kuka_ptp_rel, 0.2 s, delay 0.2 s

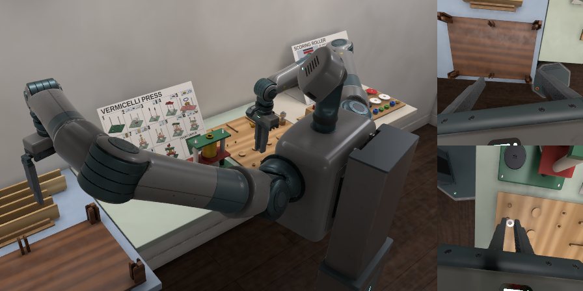R joints 106 60 -116 135 -93 76 -4, 432 -296 80, 0 0 -100, 98 -22 0, 20. L joints -16 123 21 97 122 -87 17, 500 519 341, 0 0 -100, 0 -100 0, 128. Torso joints 677. Base. Camera -373 969 1080, 52 -65 -56, -77 -64 3

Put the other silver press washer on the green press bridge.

R: PTP_REL {A1 2.60, A2 -4.14, A3 1.87, A4 -3.78, A5 4.86, A6 1.23, A7 -0.38}
R: GRIP(13.6)
L: PTP_REL {A1 0.10, A2 -0.05, A3 -0.03, A4 0.10, A5 -0.03, A6 -0.01, A7 0.06}
